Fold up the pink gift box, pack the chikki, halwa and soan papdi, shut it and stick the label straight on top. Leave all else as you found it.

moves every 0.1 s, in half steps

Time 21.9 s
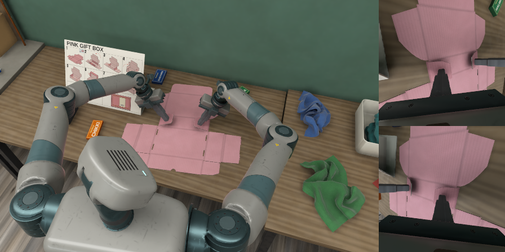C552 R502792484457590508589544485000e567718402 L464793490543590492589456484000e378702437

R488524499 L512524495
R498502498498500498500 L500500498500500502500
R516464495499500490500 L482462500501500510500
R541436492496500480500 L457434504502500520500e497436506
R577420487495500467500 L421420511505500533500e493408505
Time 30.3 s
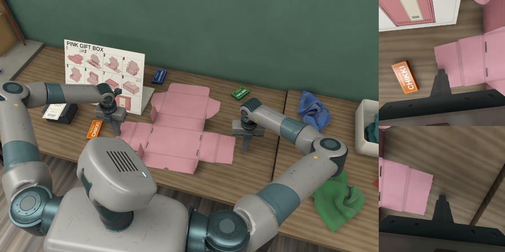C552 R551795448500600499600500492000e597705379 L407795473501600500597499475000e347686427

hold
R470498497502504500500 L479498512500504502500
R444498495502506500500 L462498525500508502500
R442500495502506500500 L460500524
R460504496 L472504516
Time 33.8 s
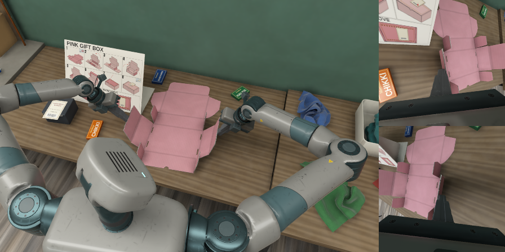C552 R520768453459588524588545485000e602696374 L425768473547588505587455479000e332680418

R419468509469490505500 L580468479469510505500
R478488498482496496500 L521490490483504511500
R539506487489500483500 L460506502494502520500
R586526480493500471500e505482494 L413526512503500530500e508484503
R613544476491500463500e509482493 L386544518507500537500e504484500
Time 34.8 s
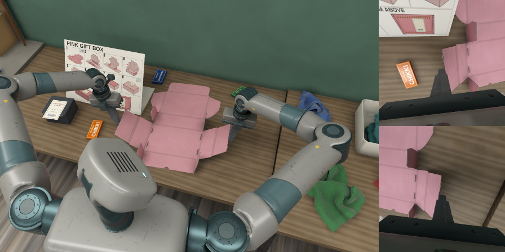C552 R536779450486599503597514480000e596692382 L409779476514599496597486480000e343676425

R523436492 L476438502
R507420495 L492420499e495462491
R500438498 L498438498
hold
R500490500
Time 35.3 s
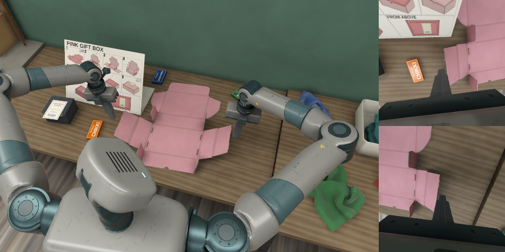C552 R539769449488599503597512480000e598686380 L406769476512599498597488480000e341671422

hold
hold
hold
hold
L500498496
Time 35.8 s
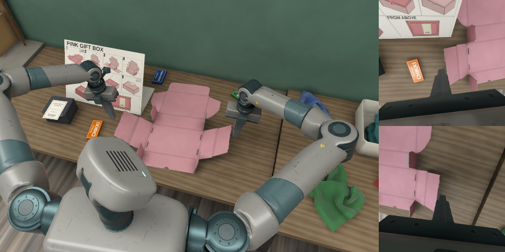C552 R539769449488599503597512480000e598686380 L406769476512599497597488480000e341671422

R500498496
L500498496
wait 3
R490498477501500506500 L535494517500500502540
R478498454501500512500 L571492537501500506540
R472496435503500516500 L606490554501500508540e619500561
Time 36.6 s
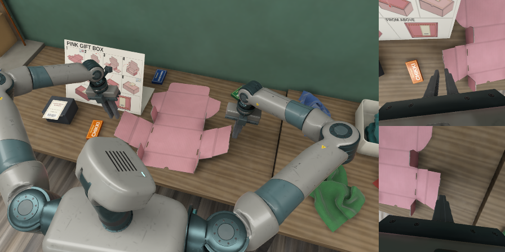C552 R538769446486599503597514480000e599687378 L410769478511599497597489480033e345671425

R468498429504500520500 L619492559503500510513e639502565
R466500429504500520500 L623494559503500510500e647506559
R462504430504500520500 L623498557503500510500e652516554
R458510436502500520500 L621500557503500510500e656520546
R455518446502500518500 L620504555503500510500
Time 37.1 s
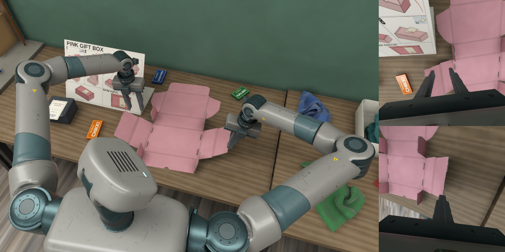C552 R531770434474596506594527481000e606690368 L433768489504600498598496480046e372671435

R454526458502500518500 L600520545503500508500
R455532466503500516500 L575538533
R456534474503500514500 L545556518
R456536480501500512500 L521566508
R455536484501500510500 L508574501502500500500
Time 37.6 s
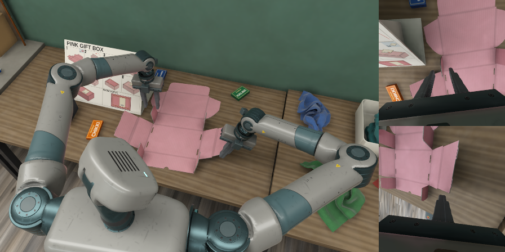C552 R523776427464593508591537481000e608695365 L448775496500600499598500480046e390679439

R455538486501500510500 L502576498e528552507
R457540488503500510500 L500578498
R461538488503500510500 L500574498
R471528491 L500554498
hold
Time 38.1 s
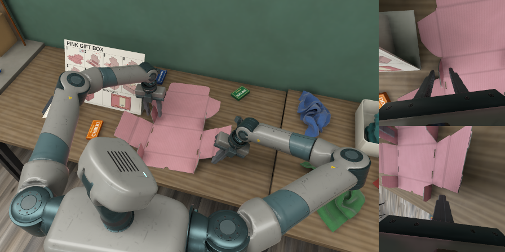C552 R515783425458590509588543482000e607701366 L448790496500600499598500480046e394688440

L498512498
L498502498500500500478
hold
hold
hold
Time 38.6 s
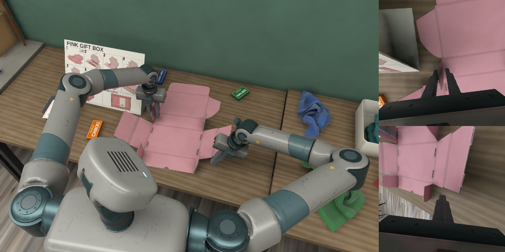C552 R515784425457590509588544482000e606702366 L448792496499600499598500480024e394689440

hold
L498498498502500500476
hold
hold
hold
L502498496
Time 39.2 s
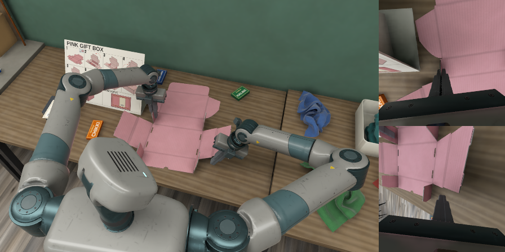C552 R514784425457590509588544482000e606702366 L448792496499600500598501480002e394689440

L510498495
L521498494
L529498493
L533498491
L533498491
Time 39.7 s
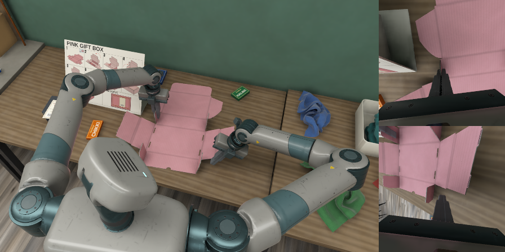C552 R514784425457590509588544482000e606702366 L452792495499600500598501480002e397690440

L527498492
hold
hold
hold
hold
hold
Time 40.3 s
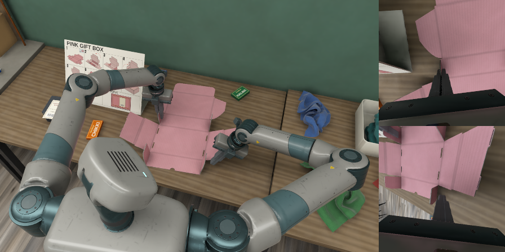C552 R515784425457590509588544482000e606702366 L456792494499600500598501480002e399690439

hold
hold
R496498500
hold
hold
R498498498
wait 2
R476496502e484498525
R451494506e474500540
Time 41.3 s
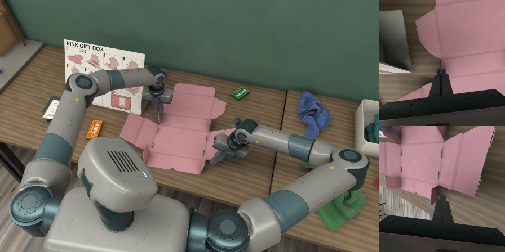C552 R514784425457590509588544482000e606702367 L456792494499600500598501480002e399690439

R431494512e461500559
R421498513
R416512515
R416526515
R427542511
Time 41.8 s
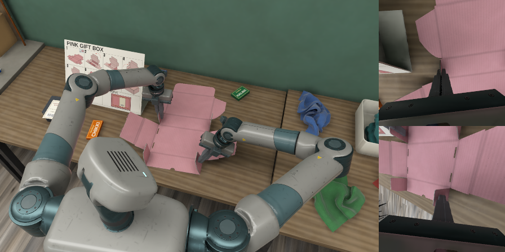C552 R500785428457590509588544482000e598703378 L456792494499600500598501480002e399690439

R439550509
R457548504
R472542501
R482528500
R492510499500500498500
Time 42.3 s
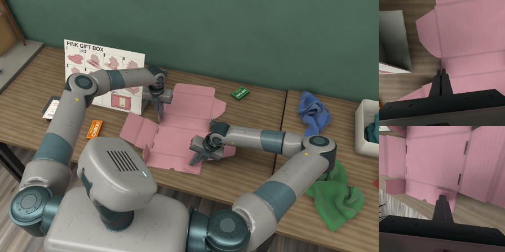C552 R492794430457590509588544482000e592709384 L456792494499600500598501479002e399690439

R508474497499500492500
R529442493497500484500e503444510 L500498498500500498528
R564422486495500471500
R594420478493500463500 L498498498
R599428471497502466500
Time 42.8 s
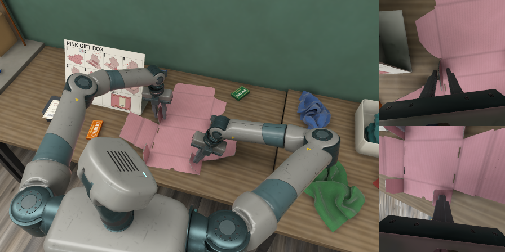C552 R499785429468595507593533481000e593700385 L456792494500600500598500479030e399690439

R589428466502502474500 L498490498
R564414458512504479500 L498452498
R543396452520504480500 L498406498e496442500
R527380444524506478500 L498368498e492418497
R519380445526506478500 L496358498e493412493
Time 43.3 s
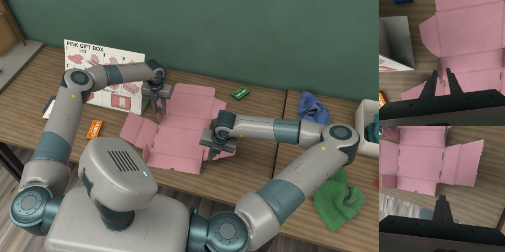C552 R512768421484598515596519480000e599687378 L456781495500600500598500479030e397683439

R514410459520504484500 L496392496e494442495
L498436498
R503478490
hold
hold
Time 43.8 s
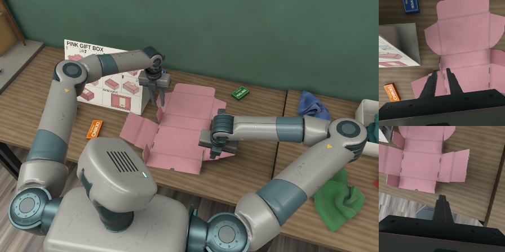C552 R514757416491597523597514480000e600680377 L456768495500600500598500479030e396675439

L498496496
hold
hold
hold
R496500498500502500500
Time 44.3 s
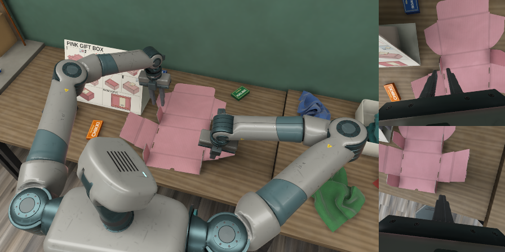C552 R513757416491597523597514480000e600680377 L456768494500600500598500479030e396674439

R491502493498504504500
R483502486493506507500e496498504
R474504480489510511500e495496506
R464504471485514515500e495500508
R453506464480520520500e493504509
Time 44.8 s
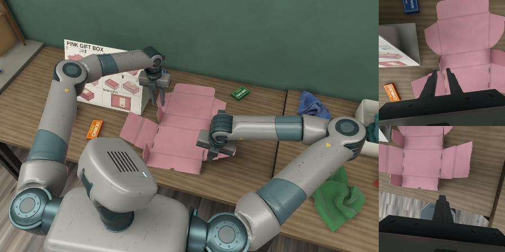C552 R510758413486597519595518473000e599679377 L456768494500600500598500479030e396675438

R444506455476526524500e491504511
R432504448469530527500e491502513
R423500439463536531500e489504515
R416494434457540534500e487506515
R408488429451546536500e489510515
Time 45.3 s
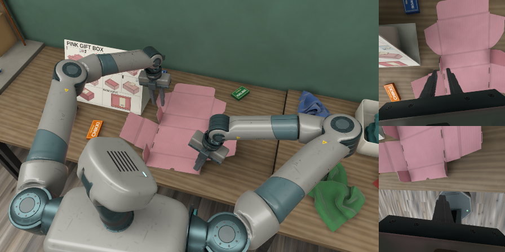C552 R496759403470595502581527449000e597680380 L456768494500600500598500479030e396674439

R402480429444552537500e491508513
R394470428438558537500e488508517
R390460432430564536500e484508519
R385448435425570535500e484510519
R385440443417574533500e482512520
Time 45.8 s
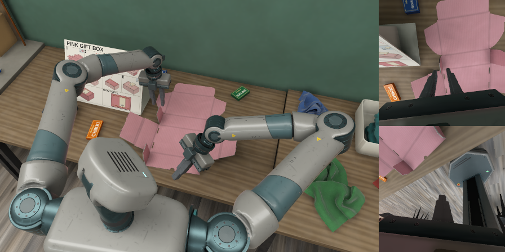C552 R476752390444581482547512413000e594680383 L456768494500600500598500479030e396675438

R384430455409578530500e480514522
R386422472401582527500e480514522
R388418490393586526500e482518520
R393416510387588524500e478516522
R399418529382590519500
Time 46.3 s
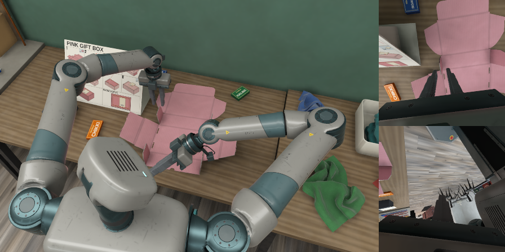C552 R454738387418552475497453412000e590681388 L456768494500600500598500479030e396674439

R407424550376590517500
R415434569372590515500
R424444586370590514500
R435458597370590512500
R446474604370590512500
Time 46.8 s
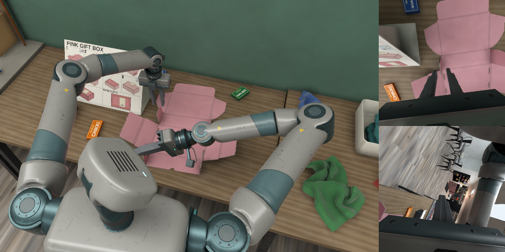C552 R439726402404529495472405488000e585682393 L456768494500600500598500479030e396675438

R458490605373590511500
R471508602375590509500e461496531
R483522595379588509500e455484532
R496536584385588508500
R508546571391588506500e455478530 L498498498
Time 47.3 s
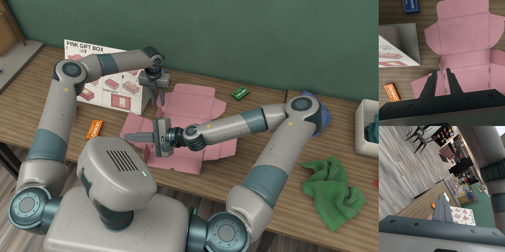C552 R435729421409531528498430572000e577681399 L456768494500600500598500479030e396674439

R521556556395586505500e449472528
R532564541401586503500e453472526
R544570528409586502500e449470526
R553574517418586499500e448470525
R564574508426586495500e450470524
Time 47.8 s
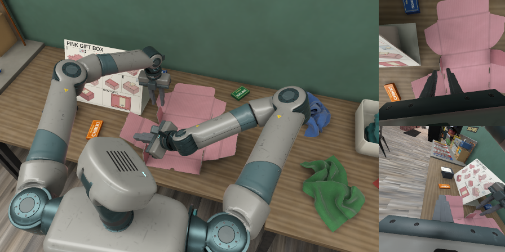C552 R442741428431554548548485586000e568676404 L456768494500600500598500479030e396674439

R572572499434584494500e454470520
R581568491441582491500e456472516
R586560484449580489500e454472516
R588554478457578486500e456474518
R589546472465574485500e456474516
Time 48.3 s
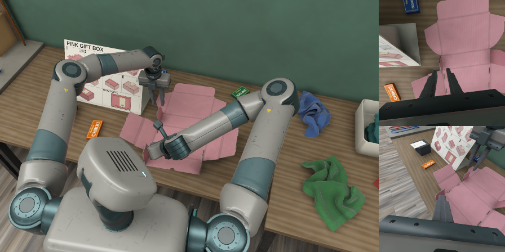C552 R458754426462576553586508550000e560671408 L456768494500600500598500479030e396674438

R589538470471568483500e461478513
R587528470477562484500e465478509
R583520469483558484500e469480509
R579514471487552485500e471482507
R571510472491546485500e475486506
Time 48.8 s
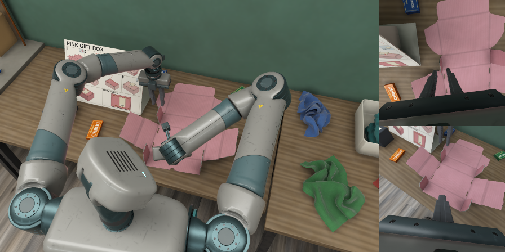C552 R474759420491585552599504512000e553667410 L456768494500600500598500479030e396674439

R562504476493540485500e479488506
R554502479495534488500e482490502
R546498482497528490500e486492503
R535498485499522490500
R525496488
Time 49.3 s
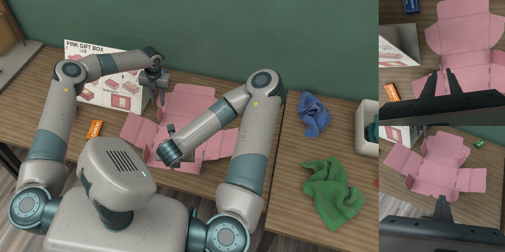C552 R483760417508587549600496491000e549665411 L456768494500600500598500479030e396674439

R515498491500510496500
R509498495
hold
hold
hold
R472514501504498500500 L498500498500530500540
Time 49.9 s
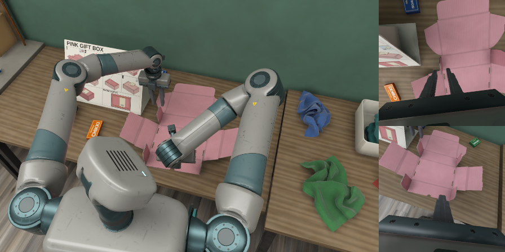C552 R485760416510587549599495488000e548665412 L456768494500600500598500479030e396674439

R445528505510496501500 L498504498500560500540
R419538509514494501500 L498506500500586500540
R405536509518494502500e384554534 L496508500500598500511e504524502
R399532511520494502500e379548527 L494506499500602500500e504520504
R397526509520494502500e378544521 L496502500500604500500
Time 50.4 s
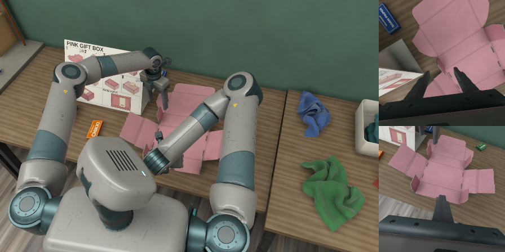C552 R471766418508582556599496490000e531673418 L455769495500600500576500435077e395677439

R399526509520494502500e386546516 L496500500500604500500
R401532509520494502500e389550510 L498500500500604500500
R407542508518494504500e399556505 L498502500502602500500
R413552508518494504500e404564499 L498508498500602500500
R421562507516494503500e414570496 L498522498502594500500
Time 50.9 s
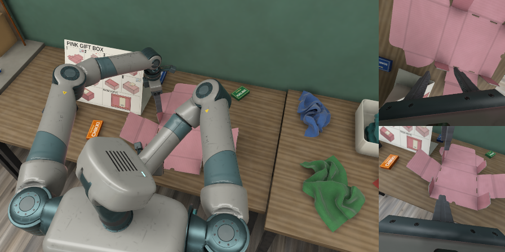C552 R453773421506575566600498494000e509683420 L454770495500600500517500402077e394680439

R429570506514494501500e434588494 L500538498500582500500
R439570511512496501500e459602492 L500556498500556500500
R450566516510496501500e473590492 L500568498500532500500
R470552525508498503500e494560495 L502574498
R487534531e514542497 L502572498
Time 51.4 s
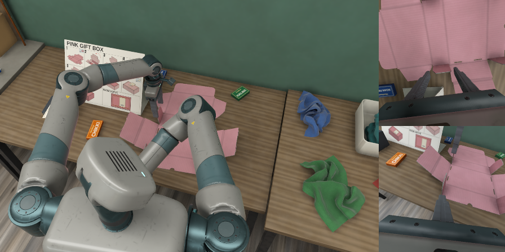C552 R441786424504569572600499496000e499700419 L454780495500600500480500402077e395687440

R498518526e524526500 L500554498
Re524516502
hold
hold
L500498496
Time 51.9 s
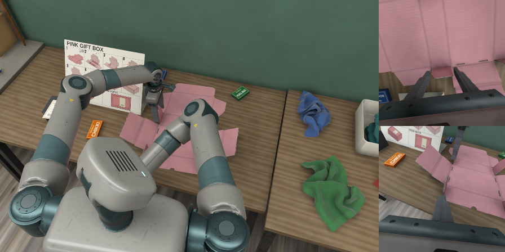C552 R441788428503569573600500496000e502703419 L454788495500600500479500402077e396692440

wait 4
R504498496 L504496496
hold
hold
hold
L500498498
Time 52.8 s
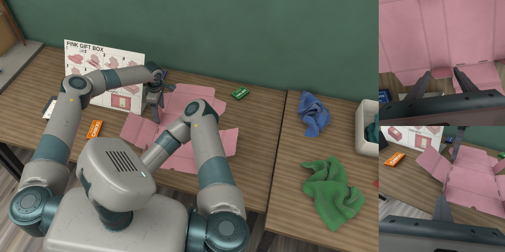C552 R441788427503569573600500496000e502703419 L455787495500600500479500402077e396692440

L500498498
hold
R502498504 L501498494
R505498512 L499498488
R506490523502500500500 L498494482502500502500
R507478529 L496486478
R509466535 L497474472
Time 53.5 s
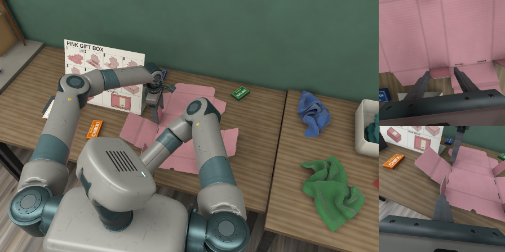C552 R442787431503568573600500496000e504702419 L454787493500600501480501402077e394690440

R512458545e534456507 L495466463
R515458558e541450508 L494462455
R518458568e544450506 L491464447
R519464574e546452506 L489468439
R519470574 L488476433494500501500e466476495
